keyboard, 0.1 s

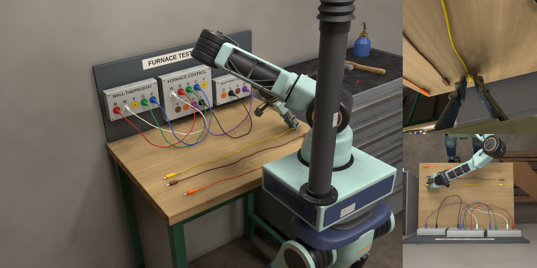R 319 758 1421, 49 82 30, -53 0 85, 21. Base. Camera 785, -3 48 88, 100 6 0

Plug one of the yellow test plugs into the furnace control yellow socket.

> f1
